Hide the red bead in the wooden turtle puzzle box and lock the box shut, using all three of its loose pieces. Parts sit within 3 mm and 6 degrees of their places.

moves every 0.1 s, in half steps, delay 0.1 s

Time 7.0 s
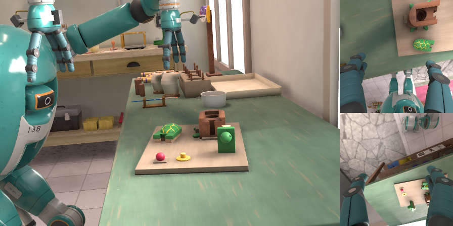C513 R430525491500600501529499596126t500425646i512574647m488574647e376486441 L501532559500600499472500404126t500575645i512426647m488426647e478493628

hold
B501498500
B505494500
B510487500
B514481500
B518476500
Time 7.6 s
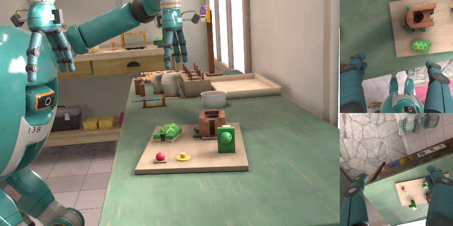C513 R432525485500600500529499596126t500425646i512574647m488574647e379486435 L503532553500600499472499404126t500575645i512426647m488426647e480493622

B521471500
B523468499
B525466499
B526465500
B526466500
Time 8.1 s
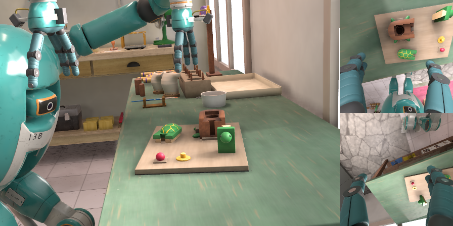C513 R439525465500600501529499596126t500425646i512574647m488574647e386486415 L510532533500600499472500404126t500575645i512426647m488426647e487493602

B524467500
B522470500
B519474500
B516479499
B512484499
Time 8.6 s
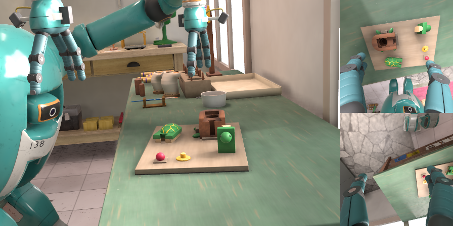C513 R446525446500600501529499596126t500425646i512574647m488574647e392486397 L517532514500600500472500404126t500575645i512426647m488426647e494493583

B507491500
hold
hold
hold
hold
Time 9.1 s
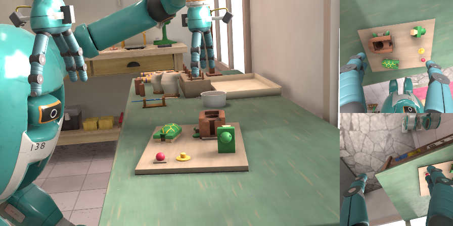C513 R447525444500600501529499596126t500425646i512574647m488574647e393486394 L518532512500600499472499404126t500575645i512426647m488426647e495493581

hold
hold
hold
L494506492t500495500i500505500m500505500
L486516483502498499500t500488500i500512500m500512500
L472532469503494500500t500488500i500512500m500512500
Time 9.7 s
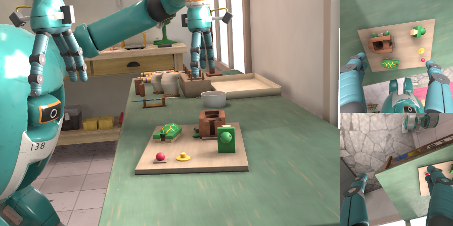C513 R447525444500600501529499596126t500425646i512574647m488574647e393486394 L517533511501600499472500404126t500572646i512429647m488429647e495494580

L459544456503492500500t500490500i500511500m500511500
L452552444504492499500t500493500i500511500m500511500
L447556437506492501500t500495500i500511500m500511500
L445560434506490501500t500495500i500511500m500511500
L446562436504490499500t500494500i500511500m500511500
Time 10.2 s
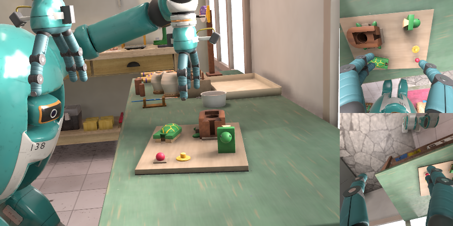C513 R447525444500600501529499596126t500425646i512574647m488574647e393486394 L505546497500600504479504402093t500558646i512448647m488448647e496499566

L448558439504490499500t500492500i500511500m500511500
L448558442504490499500t500492500i500511500m500511500
L455556447503492497500t500491500i500511500m500511500
L461552454502494499500t500491500i500505500m500505500
L475544472t500491500i500505500m500505500
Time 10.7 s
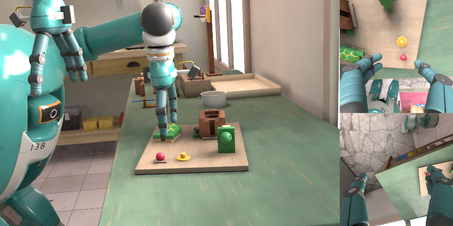C513 R447525444500600501529499596126t500425646i512574647m488574647e393486394 L492562481501600508488508401065t500546646i512464647m488464647e493506550

L490530488500498500500t500491500
L496514495t500498499i500503499m500503499
Lt500490498i500510498m500510498
L500500500t500498500i500501500m500501500
Lt500490498i500505499m500505499
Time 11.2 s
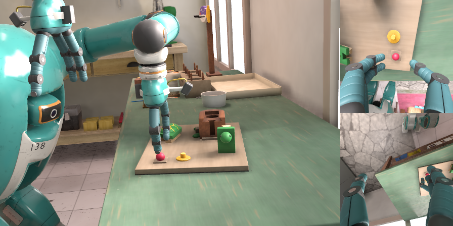C513 R447525444500600501529499596126t500425646i512574647m488574647e393486394 L489568478501600509490509401046t500535645i512471646m488471646e492508548

Lt500500501i500496501m500496501
hold
Lt500503501i500496501m500496501
hold
L500502500t500495500i500505500m500505500
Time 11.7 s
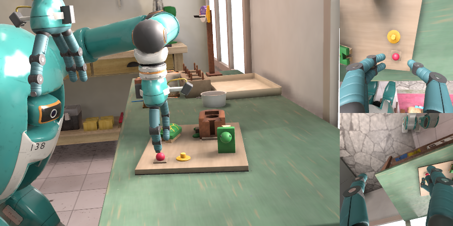C513 R447525444500600501529499596126t500425646i512574647m488574647e393486394 L489568478501600509490509401048t500534646i512468647m488468647e492508548

L497508500t500488500i500512500m500512500
L497518500501500502500t500488500i500512500m500512500
L498530501t500487500i500513500m500513500
L498536501t500497499i500503499m500503499e502514499
L497532503t500493498i500505498m500505498e500506497
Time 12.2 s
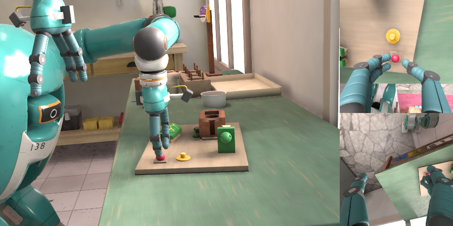C513 R447525444500600501529499596126t500425646i512574647m488574647e393486394 L489573478501600509489509401019t500519646i512482647m488482647e493511548

L498522501t500499500i500501500m500501500e501506502
L500512503t500495499i500504500m500504500
Lt500493498i500506499m500506499
Lt500491496i500508497m500508497
Lt500492497
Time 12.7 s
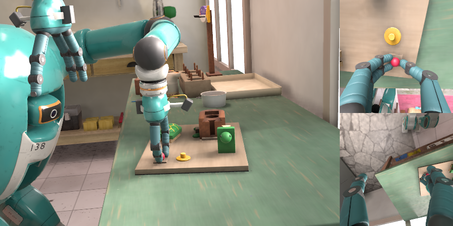C513 R447525444500600501529499596126t500425646i512574647m488574647e393487394 L489577479501600509489509401012t500515644i512485646m488486646e493511548

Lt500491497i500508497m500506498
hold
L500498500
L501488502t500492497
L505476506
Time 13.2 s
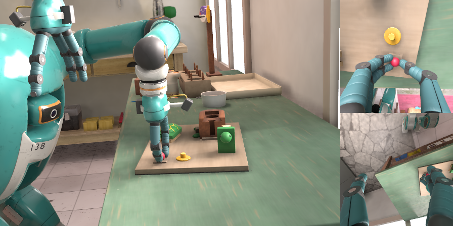C513 R447525444500600501529499596126t500425646i512574647m488574647e393487394 L489576479501600509490509401012t500514644i512485646m488486646e493511548

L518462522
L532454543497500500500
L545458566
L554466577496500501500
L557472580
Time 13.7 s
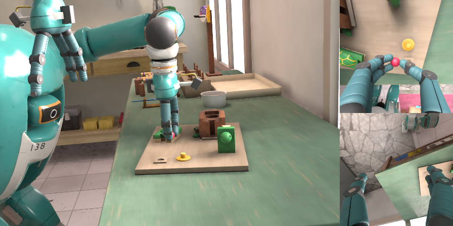C513 R447525444500600501529499596126t500425646i512574647m488574647e393487394 L498565492501600506490506401012t500514644i512485646m488486646e497506563

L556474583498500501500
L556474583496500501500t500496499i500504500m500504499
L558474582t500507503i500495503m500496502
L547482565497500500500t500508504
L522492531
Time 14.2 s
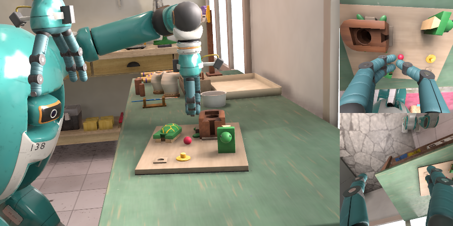C513 R447525444500600501529499596126t500425646i512574647m488574647e393487394 L513558513500600503490503401006t500512644i512489646m488489645e498504585

L505498506
hold
hold
hold
hold
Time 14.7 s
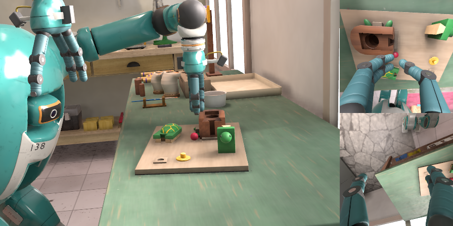C513 R447525444500600501529499596126t500425646i512574647m488574647e393487394 L514558514500600503489503401010t500514646i512487646m488487646e498504586

L500500500
hold
hold
L500502500500484500500t500507500i500493500m500493501
L497506500499466498500
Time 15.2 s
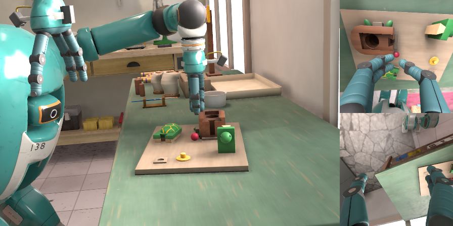C513 R447525444500600501529499596126t500425646i512574647m488574647e393487394 L514558514500600503494503400013t500516646i512486646m488486646e498504586

L497510500499444498500
L496514501496426498500
L494518499496418498500
L496520501497418500500
L497530500498430501500
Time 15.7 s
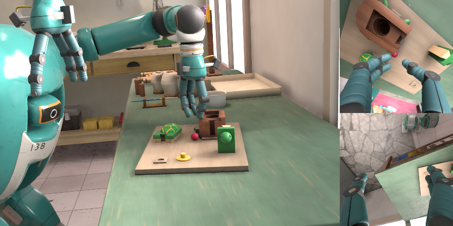C513 R447525444500600501529499596126t500425646i512574647m488574647e393487394 L513562514500600500556500417024t500521646i512480646m488480647e498505587

L497538500500446500500e501508502
L499538498500470500500e502508499
L502528499
L500516500
L500506500
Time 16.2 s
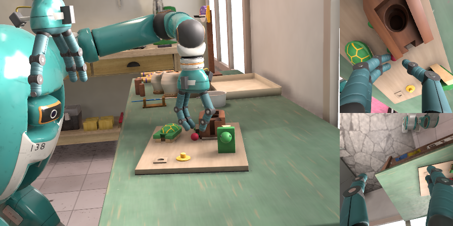C513 R447525444500600501529499596126t500425646i512574647m488574647e393487394 L513570514500600500575500434024t500521646i512480646m488480647e498507587

hold
hold
hold
L500508500
L502516499
L503518497499498498500
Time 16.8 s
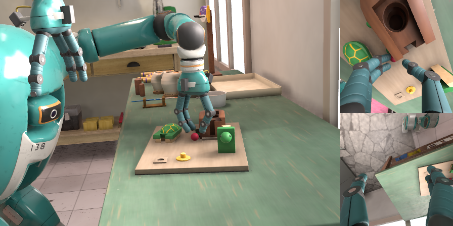C513 R447525444500600501529499596126t500425646i512574647m488574647e393487394 L513572514500600500575500434024t500521646i512480646m488480647e498509587

L503516495
L502512493500500500500
L504508492
L504506492
L502506493
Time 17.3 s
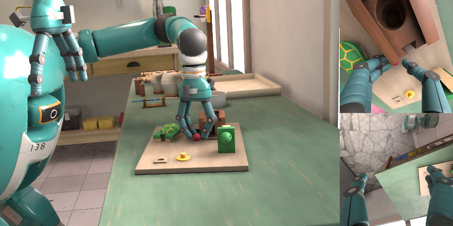C513 R447525444500600501529499596126t500425646i512574647m488574647e393487394 L514575512501600499576499435024t500521646i512480646m488480647e499510586

L502506493
L503506495
L502504496
L500504497
L500502497
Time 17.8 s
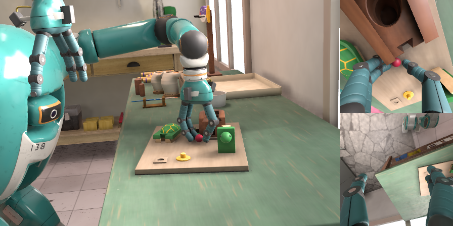C513 R447525444500600501529499596126t500425646i512574647m488574647e393487394 L514577510501600499576499435024t500521646i512480646m488480647e499511584

hold
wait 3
Lt500495500i500505500m500506500
hold
Lt500495500
Lt500498499i500501500m500503499
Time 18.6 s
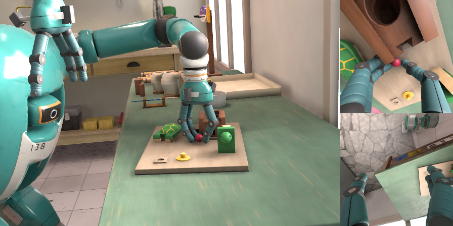C513 R447525444500600501529499596126t500425646i512574647m488574647e393487394 L514577510501600499576499434016t500517646i512484647m488485647e499511584

Lt500494498i500504499m500505498
Lt500491496i500507497m500507497
hold
Lt500492497i500508498m500507498
Lt500491497i500508498
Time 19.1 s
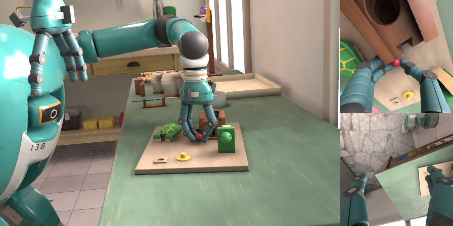C513 R447525444500600501529499596126t500425646i512574647m488574647e393487394 L514577510501600499576499434012t500515645i512485646m488487646e499511584

Li500508497
hold
hold
L499494498t500493497i500507497m500505498
L497482497t500494498i500506498m500504498
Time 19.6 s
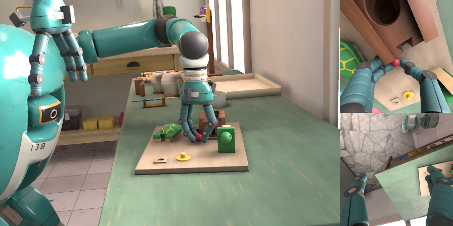C513 R447525444500600501529499596126t500425646i512574647m488574647e393487394 L514577510501600499576499435012t500515645i512485646m488488646e499511584

L498462494
L498440494500504500500
L502430499500512500500
L506432508500524500500
L517448525500544500500
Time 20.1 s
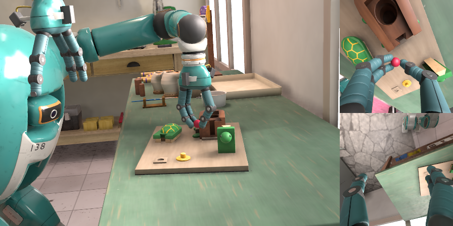C513 R447525444500600501529499596126t500425646i512574647m488574647e393487394 L514563509501600499571499430012t500515645i512485646m488488646e498504584

L528470544500564500500
L534490558501578502500e495500542
L534500562501582502500e494502546
L532512556500576500500
L526528546500562500500
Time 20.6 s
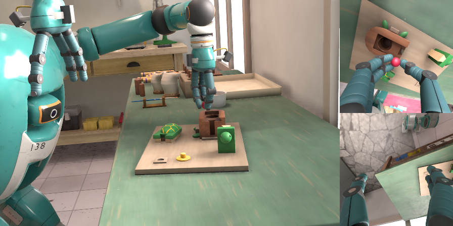C513 R447525444500600501529499596126t500425646i512574647m488574647e393487394 L522558523500600500515500401012t500515645i512485646m488488646e497505595

L517532530500542500500
L506530513
L503522503502506499500
hold
L500502500500500500500
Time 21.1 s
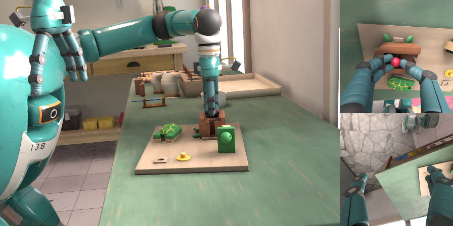C513 R447525444500600501529499596126t500425646i512574647m488574647e393487394 L525565528500600500489500401012t500515645i512485646m488488646e497508598

hold
hold
hold
Lt500496499i500503499m500502500
Lt500501500i500501500m500501500
Lt500501500i500498500m500499500
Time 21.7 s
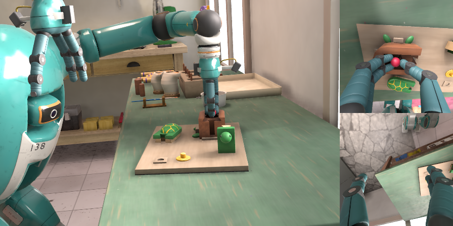C513 R447525444500600501529499596126t500425646i512574647m488574647e393487394 L525565528500600500489500401013t500516645i512485646m488487646e497508598

Lt500502500i500498500m500498500
hold
Li500499500
L499494498
L499484498i500499500
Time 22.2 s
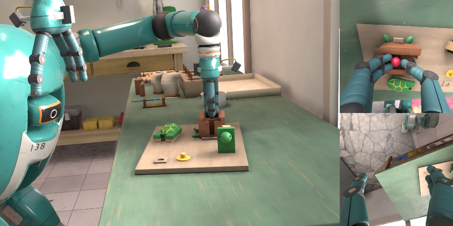C513 R447525444500600501529499596126t500425646i512574647m488574647e393487394 L525565528500600500489500401017t500518645i512483646m488485646e496508598

L494474487i500501500m500499500
L485470466i500501500m500498500
L475476440t500501500i500500501m500497500
L466488419i500499500
L460498412
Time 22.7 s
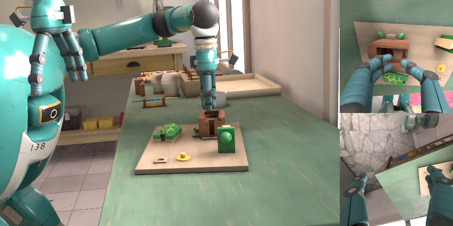C513 R447525444500600501529499596126t500425646i512574647m488574647e393487394 L521558519500600500489500401018t500518645i512483647m488483646e498506588

L459504410e503494423
L460508409
L460508409
L463512412
L464518416
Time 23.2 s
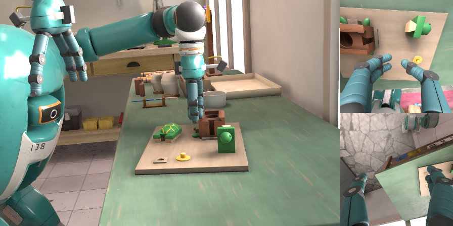C513 R447525444500600501529499596126t500425646i512574647m488574647e393487394 L509560494500600500489500401020t500519645i512482646m488482647e497506566

L468530428
L475542446
L485544466
L493536485
L497522497
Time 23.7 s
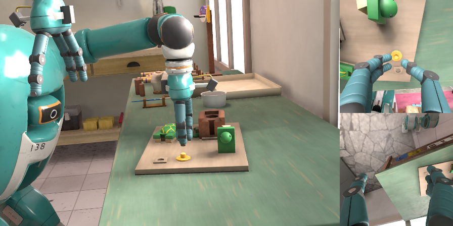C513 R447525444500600501529499596126t500425646i512574647m488574647e393487394 L503569479500600501489500401020t500519645i512482646m488482647e495511553

L500510500
hold
hold
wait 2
L498508501t500495500i500504500m500505500
L497518503
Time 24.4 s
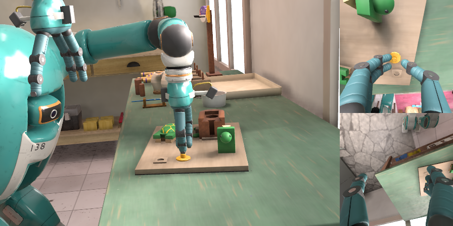C513 R447525444500600501529499596126t500425646i512574647m488574647e393487394 L503571479500600500489500401019t500519645i512482646m488482647e495512554

L497524503t500495500i500504500m500505500
L498522501t500495500i500504500m500505500
L498514501t500495500i500504500m500505500
Lt500495500i500504500m500505500
Lt500499500i500504500m500505500
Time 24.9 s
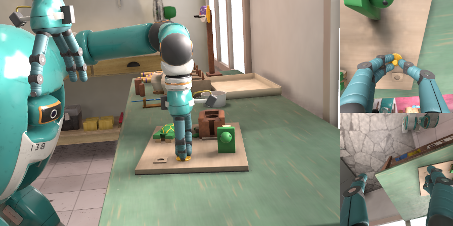C513 R447525444500600501529499596126t500425646i512574647m488574647e393487394 L502576479500600500489500401005t500511646i512488646m488490647e496514554

Lt500501500i500499500m500505500
L502500499t500496498i500501499m500502499
L502490499t500493498i500503499
L503478503t500494498i500503499m500501498
L507458518t500497499m500502499
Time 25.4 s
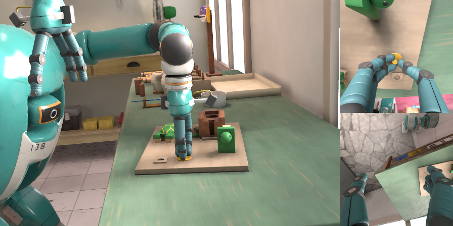C513 R447525444500600501529499596126t500425646i512574647m488574647e393487394 L502575479500600500489500401002t500509645i512489647m488492647e496513554

L516446536
L528448560
L534460578
L539470587
L540476588e504480582
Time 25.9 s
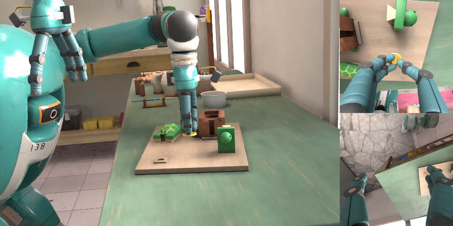C513 R447525444500600501529499596126t500425646i512574647m488574647e393487394 L509563494500600500490500401002t500509646i512489647m488493646e498507571

L540480591500500500500e501486584
L539480590e497490579
L539484587
L538486582
L532498572
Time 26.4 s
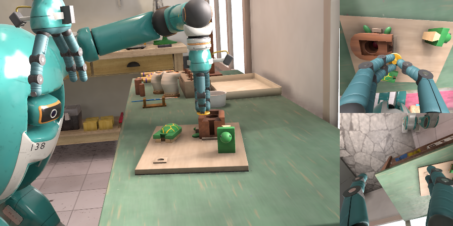C513 R447525444500600501529499596126t500425646i512574647m488574647e393487394 L520557518500600499489499401002t500509646i512489647m488493646e497504592

L526508558
L516516536
L506518513
L501512502
hold
